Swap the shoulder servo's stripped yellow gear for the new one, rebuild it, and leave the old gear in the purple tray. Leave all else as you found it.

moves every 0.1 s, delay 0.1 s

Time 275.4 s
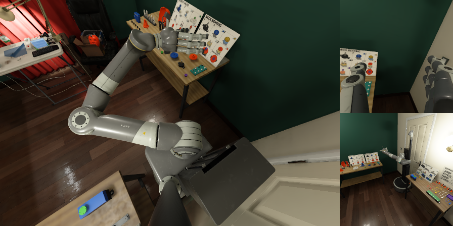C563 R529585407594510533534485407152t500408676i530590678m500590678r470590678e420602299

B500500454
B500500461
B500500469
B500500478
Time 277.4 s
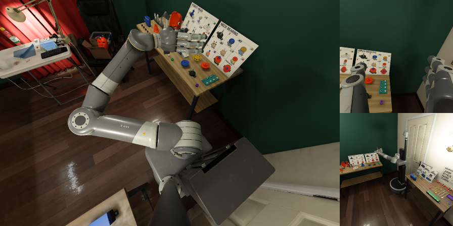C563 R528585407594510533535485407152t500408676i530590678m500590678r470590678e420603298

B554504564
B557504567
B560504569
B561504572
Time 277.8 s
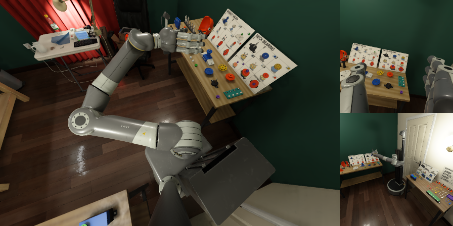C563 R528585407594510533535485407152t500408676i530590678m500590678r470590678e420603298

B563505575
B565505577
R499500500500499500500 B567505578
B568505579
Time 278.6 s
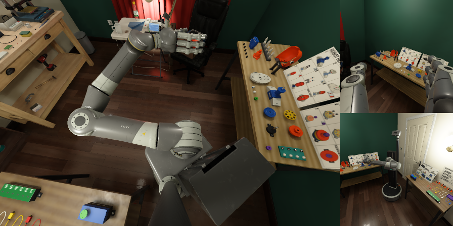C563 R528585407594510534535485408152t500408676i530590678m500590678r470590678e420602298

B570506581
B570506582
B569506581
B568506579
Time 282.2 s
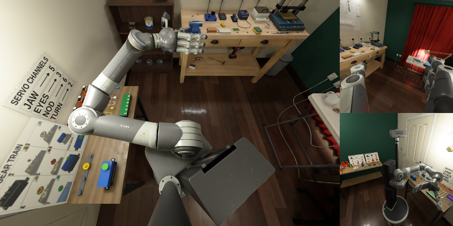C563 R528585407594509534535485408152t500408676i530590678m500590678r470590678e420603298

B499500574
B499500578
B500500579
B500500580
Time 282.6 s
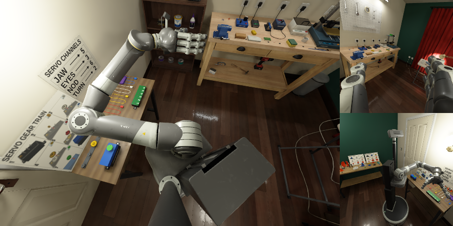C563 R528585407594509534535485408152t500408676i530590678m500590678r470590678e420603298

R500500500 B499500580
B499500579
B499500577
B500500575
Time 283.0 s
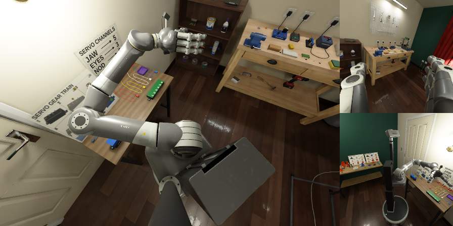C563 R528585407594509534535485408152t500408676i530590678m500590678r470590678e420603298

B500500571
B499500566
R501500500 B499500561
B500500555
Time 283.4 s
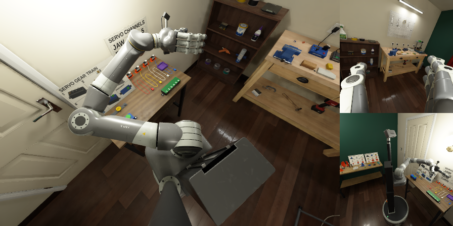C563 R528585407594509534535485408152t500408676i530590678m500590678r470590678e421603298

B500500548
B499500541
R502500500 B499500534
B500500526
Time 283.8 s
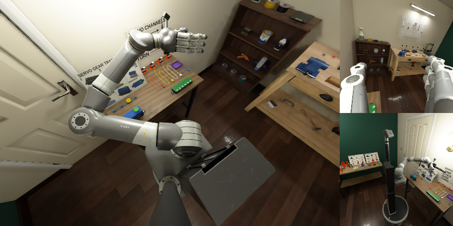C563 R528585407594509534535485408152t500408676i530590678m500590678r470590678e420603298

B500500517
R501500501500501500500 B500500508
hold
hold
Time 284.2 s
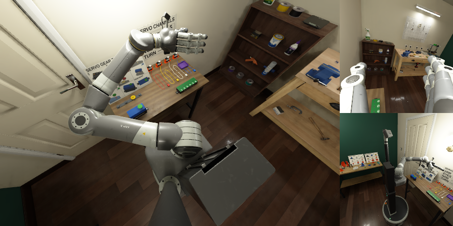C563 R528585407594509533534485407152t500408676i530590678m500590678r470590678e420603299

hold
hold
Ri500503499r500503499
Ri500513494r500513494
Ri500520490r500520490
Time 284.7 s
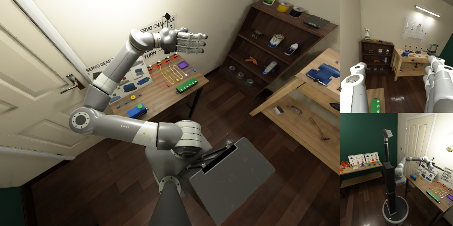C563 R529585407594509533534485407152t500408676i530592678m500590678r470592678e420603299

Ri500528482r500528482
Ri500522485r500522485
Ri500515489r500515489
Ri500508494r500508494
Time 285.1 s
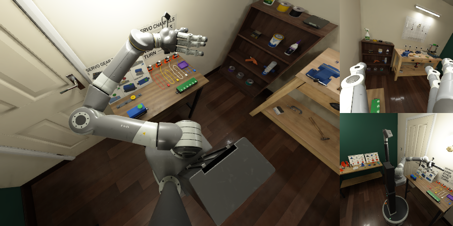C563 R529585407594509533534485407152t500407676i530620661m500590678r470620661e420603299

hold
R500500500t500501500m500499500
R496507494500497502500t500509500m500491500e498505488
R489518484499492504500t500512500m500488500e496512469
R483527475499489506500t500511500m500489500e496515453
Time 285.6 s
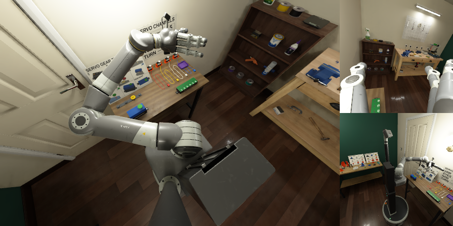C563 R528586406593511535536485408152t500409676i530624658m500588679r470624658e420603296

R480533471498487508500t500509499m500490499e499512443
R479537473497486510500t500508499m500489499e505497440
R478537476496486511500t500507500m500489500
R476538478494487512500t500507500m500488500
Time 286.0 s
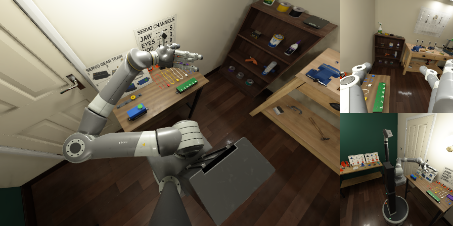C563 R519601395583521552555488418126t500423676i530624658m500572678r470624658e420608272

R474539480493488512500t500507500m500487500
R473539483492489512500t500507500m500488500
R472538486491490512500t500508500m500490500
R470538488490492512500t500508500m500495500
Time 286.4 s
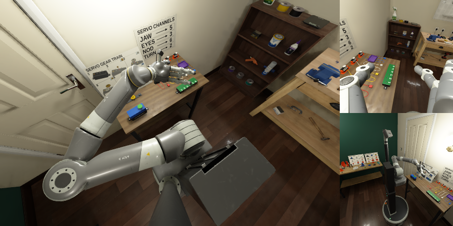C563 R507618386566540564572492431104t500430676i530624658m500558678r470624658e427595250

R469538489490493511500t500509500m500496500
R467536490490495511500t500510500e515467493
R466535490489497510500t500510500
R464534490489498509500t500502500i500500499m500492500r500500499
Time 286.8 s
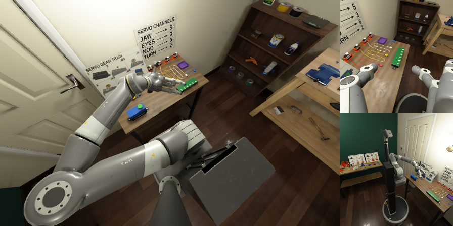C563 R492636381551558563580496440090t500439676i530624658m500552678r470624658e435582242

R463533489490500509500t500510499i500498502m500478497r500498502
R463532488491502508500t500502500i500502498m500501500r500502498
R462531487492504507500t500503499
R461530485492506506500e498496507
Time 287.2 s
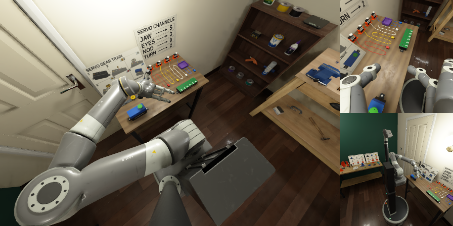C563 R476651376543572554580498440068t500447676i530621661m500538677r470621661e436578243

R461528483493507506500e498495508
R461527482494508505500e496501506
R461526480495509504500
R461525479496510503500
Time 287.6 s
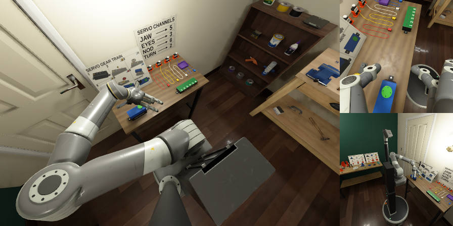C563 R458665368542580542573498432081t500447675i530622659m500551678r470622659e434579245

R462523477497510502500
R467519480497509502500
R475514484498508501500
R486509491499505501500
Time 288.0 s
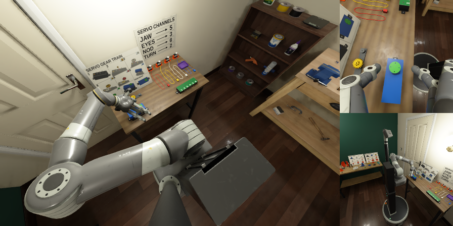C563 R441675358545583533562497422081t500447675i530622659m500551678r470622659e433584245

R495505497499502501500
hold
hold
R501500501
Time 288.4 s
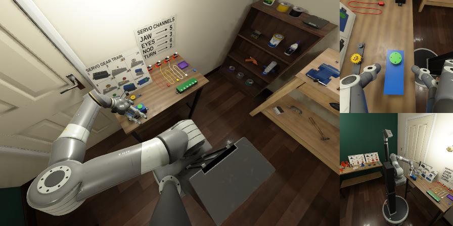C563 R437678356546584530559497419081t500447675i530622659m500551678r470622659e432585246

hold
hold
R500501501t500501500m500499500
R500508502t500510500m500491500
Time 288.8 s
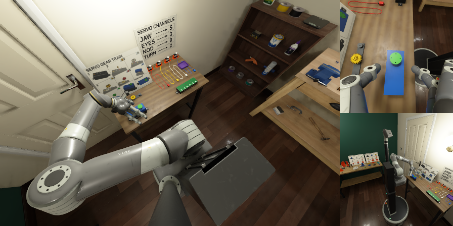C563 R438678356546584530559497419081t500447675i530622659m500551678r470622659e432585246

R501516503t500512500m500488500
R501517502t500512500m500488500
R500514501t500512500m500488500
R500507500t500502500i500502498m500496499r500502498
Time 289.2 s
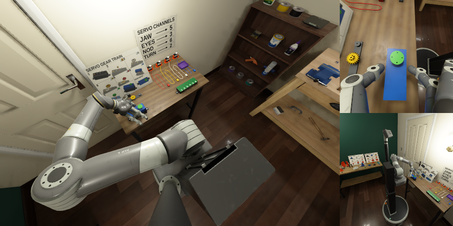C563 R438684357546584529559496419059t500457675i530622659m500540678r470622659e430588248

R500502500t500509499i500500499m500485497r500500499
Rt500517496i500497503m500473492r500497503
R500500500t500523493i500494505m500465488r500494505
R500498500t500522494i500493505r500493505
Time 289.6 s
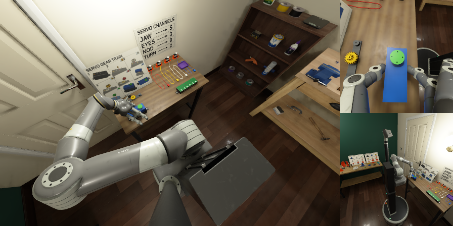C563 R438685357546584530559497419050t500462675i530618663m500535678r470618663e429589248

R500495500t500524493i500492506m500465488r500492506
R500489500i500493505r500493505
R500484500i500493505r500493505
R500484500i500495503r500495503
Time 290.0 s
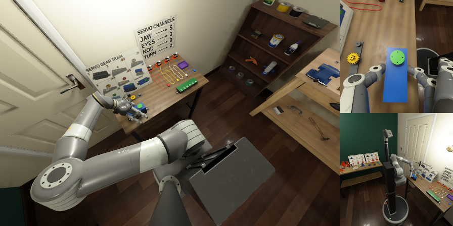C563 R438682357546584530559497419049t500462675i530610669m500535677r470610669e430588248

R500486500
R500491500
Ri500497502r500497502
Ri500496502r500496502
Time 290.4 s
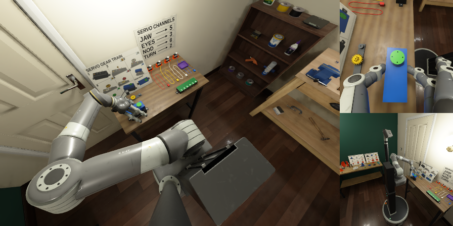C563 R438677357545584530559497419049t500462675i530606671m500535677r470606671e431585247

hold
R502499501
R509493506i500497501r500497501
R519487512
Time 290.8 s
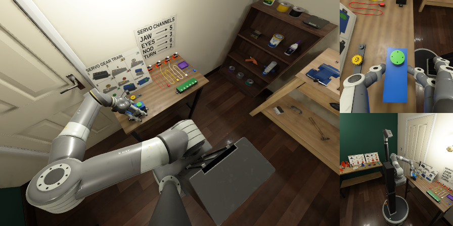C563 R439677357546584530559497419049t500462675i530602673m500535677r470602673e431585247

R530489519i500496502r500496502
R537495524i500496502r500496502
R540503526
R540508526
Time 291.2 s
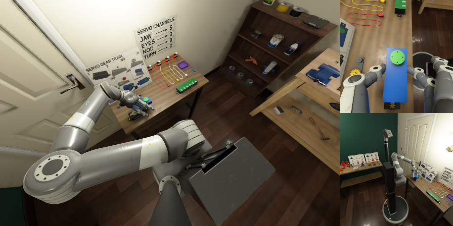C563 R452673366545584529559496419049t500462675i530597675m500535677r470597675e430581252

R539514524
R536520523
R531528520501500499500
R524534516e489519526
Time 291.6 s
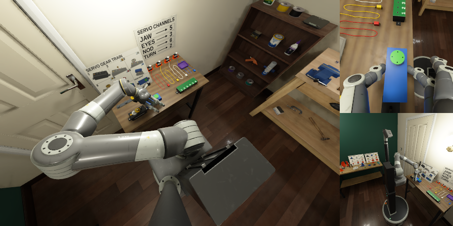C563 R469681377546584529558496419049t500462675i530596676m500535677r470596676e426582265

R515531509e492518519
R507524504e495513512
R502517501e497509507
R500512500
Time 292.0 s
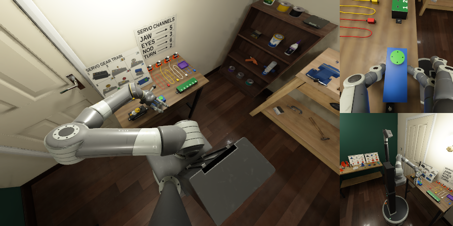C563 R475693380547583529558496419049t500462675i530596676m500535677r470596676e423589275

R500506500
hold
R500500499
hold
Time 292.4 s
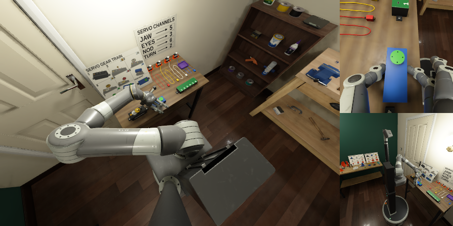C563 R475696380546584530559496419049t500462675i530596676m500535677r470596676e422591276

Rt500518495i500499500m500473492r500499500
R500501500t500506499m500491498
Rt500499500i500501500m500501500r500501500
Rt500498500i500501500m500502500r500501500
Rt500497500m500503500
R500499500t500496500m500503500
R500494500t500490500i500514492m500509500r500514492
R499482499i500517490r500517490
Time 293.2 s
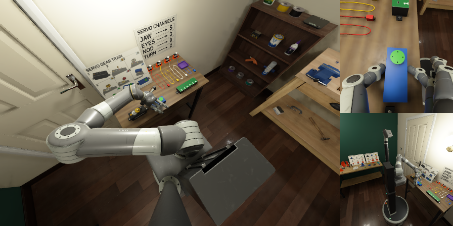C563 R475695380546584530559496419057t500459675i530596676m500539678r470596676e422591275

R496472497501500499500t500494500i500516490r500516490
R485469490502500497500i500515489r500515489
R473471482503500496500i500513490r500513490
R464477477503500495500i500510492r500510492
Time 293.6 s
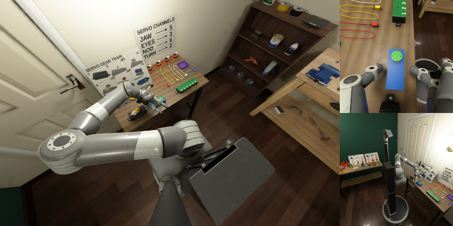C563 R470683377548582531559497419071t500452675i530616664m500546678r470616664e424587268

R460485475503500495500i500506495r500506495
R459492474503500495500
R458497473503501496500
R459503473503500496500
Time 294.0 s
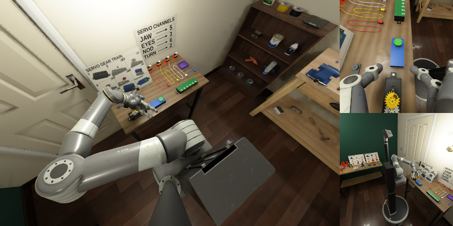C563 R453677366553577535559497419072t500452675i530624657m500547678r470624657e428591251

R462508475502500496500
R472511482502500496500
R483513490
R493510496500500499500
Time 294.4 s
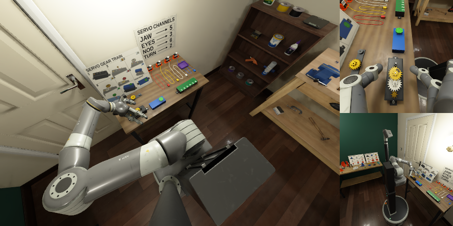C563 R438680357557572539558497419072t500452675i530624657m500547678r470624657e430598243

hold
R500501500
hold
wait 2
R501506500t500508501m500492501
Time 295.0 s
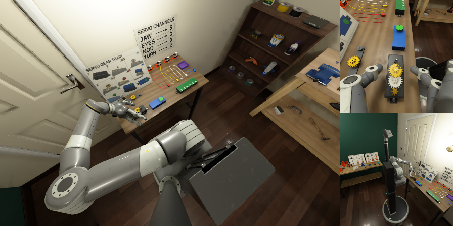C563 R437682356558572538558496419072t500452675i530624657m500547678r470624657e430599243

R501512500t500512501m500488501
R500512500t500512500m500488500
R500510500t500512500m500488500
Rt500502499m500497499
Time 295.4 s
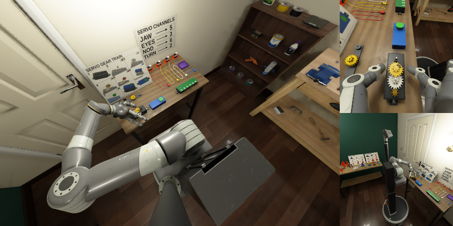C563 R437686356558572538558496419053t500460676i530624657m500537678r470624657e429602243

Rt500504499i500497503m500493498r500497503
R500500500t500505500i500501500m500495500r500501500
R500500500t500504500m500496500
R500497500t500499501m500501501
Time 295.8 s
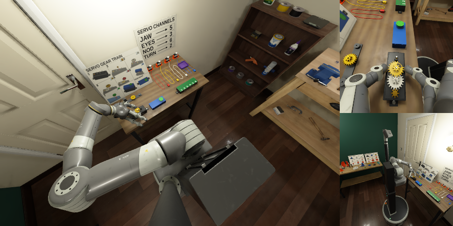C563 R437688356558572538558496419041t500466675i530624658m500530677r470624658e429602243

R500493500t500501500i500499501m500496499r500499501
R500488500t500504498i500495504m500491497r500495504
R500485500t500507498i500491507m500489497r500491507
R500490500i500491507r500491507
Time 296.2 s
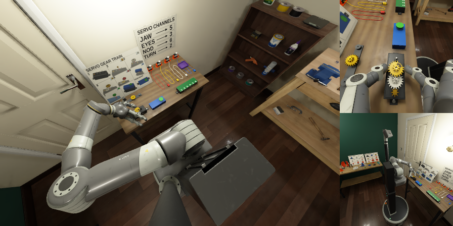C563 R437685356558572538558497419040t500466676i530623659m500530678r470623659e429600243

Rt500508498i500492506m500489497r500492506
Ri500492505r500492505
Ri500492505r500492505
R502499502i500492505r500492505
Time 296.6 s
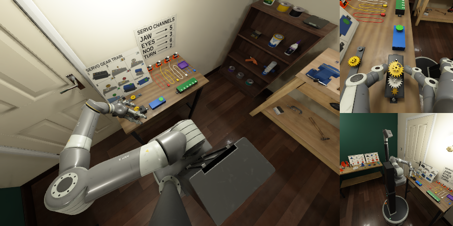C563 R437682356558572538558496419038t500467675i530612667m500529677r470612667e430599243

R509495512499497501500i500492505r500492505
R518491524498495501500i500492505r500492505
R525491535497493502500i500492504r500492504
R529494541496492502500e491490526
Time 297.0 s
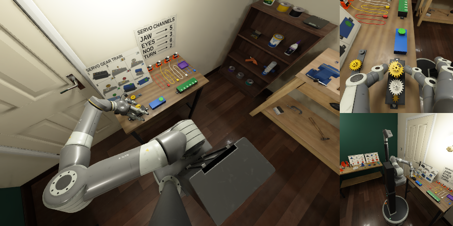C563 R441680362556573539561496421038t500467675i530603673m500529677r470603673e429597245

R531495543496492502500
R532496544497492502500i500496501r500496501
R532497544497491502500
R531497543497491502500
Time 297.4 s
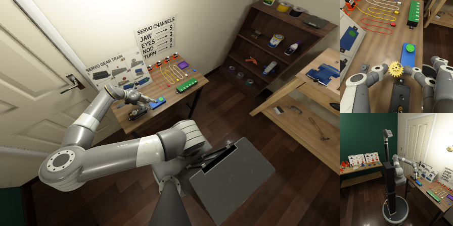C563 R455678380549577541571493430038t500467675i530596675m500529677r470596675e425591259

R531498543497492502500
R531499544497492502500
R531499544497491502500
R531499544497491503500
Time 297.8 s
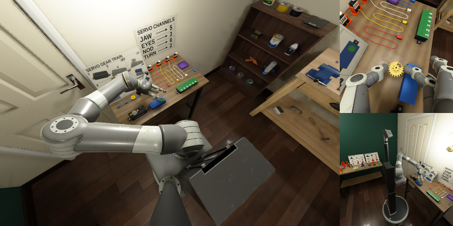C563 R469677400542581542579490440038t500467675i530594676m500529677r470594676e424582282

R531499544497491503500
R532499544497492502500
R531500544497492502500
R530501544497491503500
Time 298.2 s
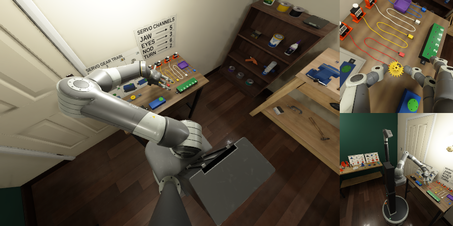C563 R483677419534584542587490451038t500467675i530594676m500529677r470594676e432571308

R531501544497491503500
R531500544497492503500
R530501544496492503500
R531502544496491502500
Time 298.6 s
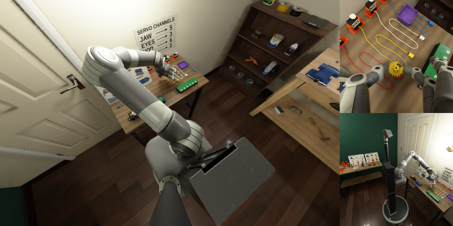C563 R497678438526588541592490463038t500467675i530594676m500529677r470594676e447565333

R531503545497491502500
R530503545497492503500
R530503544497492503500
R531504544497491503500
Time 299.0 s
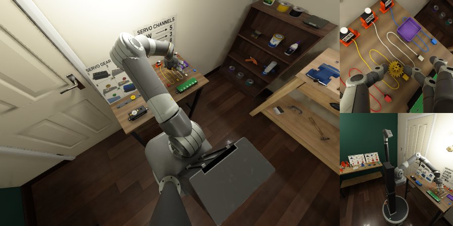C563 R510680458519591538596490476038t500467675i530594676m500529677r470594676e464568353

R531506544497491503500
R530508544497492503500
R528510541497492502500
R525511538497492502500
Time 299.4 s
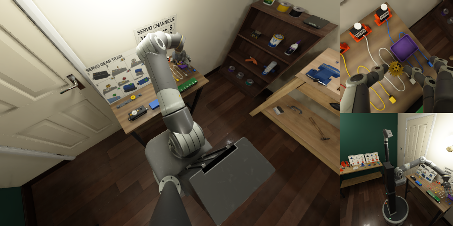C563 R524682477511593534599492489038t500467675i530594676m500529677r470594676e483578369

R520513530498494502500
R514515521499495502500
R506512511
R501506504
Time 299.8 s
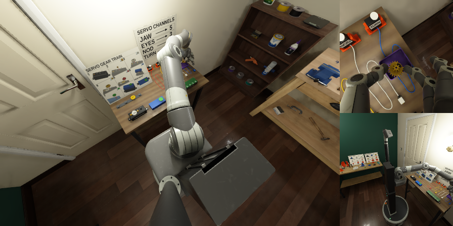C563 R534688490506595530600494499038t500467675i530594676m500529677r470594676e501594379

hold
hold
R500500500
hold
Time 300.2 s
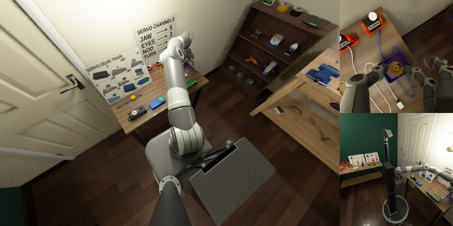C563 R534690491505595531600495499038t500467675i530594676m500529677r470594676e503596379

hold
R500504499
R499511499500501500500
R499514499
R500511500500501500500
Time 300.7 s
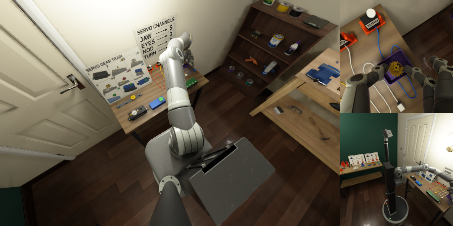C563 R534693491505595531600495499038t500467675i530594676m500529677r470594676e502597380

R500507499
hold
hold
hold
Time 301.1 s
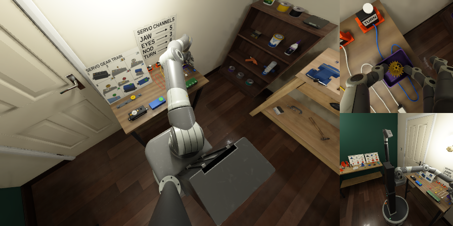C563 R534695491506595531600495498038t500467675i530594676m500529677r470594676e502599380

R500500500t500506499
Rt500503500m500495499
R500501500t500499500m500501500
R500500500t500498500m500502500
R500497500t500498500m500503500
R500494500
